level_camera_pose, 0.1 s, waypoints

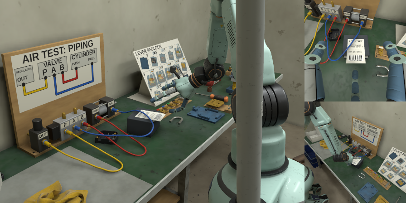R 63 524 1215, -70 67 25, 61 37 70, 123, tips 0 -83 146, 70 41 147, -39 23 147. Base. Camera 676, 1 40 92, 100 -2 0
R516631554430567525561537570123t500500500i500500500m500500500 B500500500

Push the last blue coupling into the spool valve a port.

R515635554430567525560537570123
